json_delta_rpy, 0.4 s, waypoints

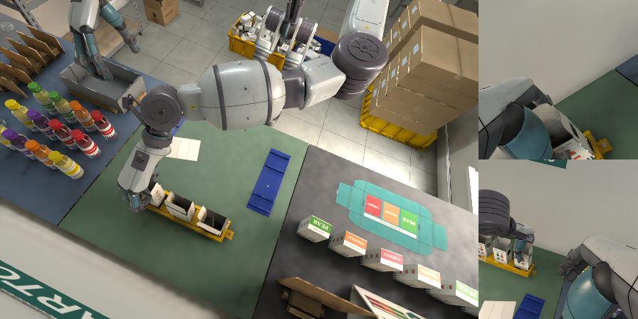R 722 -283 278, 0 34 -94, 100 2 1, 100, tips 21 -3 153, 30 117 155, 6 118 155. L 949 -93 105, 3 0 -100, -100 -4 -3, 39, tips 21 -28 153, 30 -87 154, 6 -88 155. Base. Camera 1068 157 711, -46 -9 -88, -41 91 12

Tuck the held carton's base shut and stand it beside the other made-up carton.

{"right": {"position": {"x": 0.2, "y": -0.2, "z": -0.3}, "rotation": {"roll": 0.0, "pitch": 0.1, "yaw": 0.0}, "thumb": {"thumb_x": 0.1, "thumb_y": 0.1, "thumb_z": 0.0}, "index": {"index_x": 0.0, "index_y": 0.2, "index_z": 0.0}, "middle": {"middle_x": 0.0, "middle_y": 0.2, "middle_z": 0.0}}, "left": {"position": {"x": -0.1, "y": 0.3, "z": -22.6}, "rotation": {"roll": 0.0, "pitch": 0.1, "yaw": 0.0}, "grip": 0.19, "thumb": {"thumb_x": 0.3, "thumb_y": -5.1, "thumb_z": -0.8}, "index": {"index_x": -0.1, "index_y": 3.3, "index_z": -0.5}, "middle": {"middle_x": 0.0, "middle_y": 1.4, "middle_z": -0.3}}}
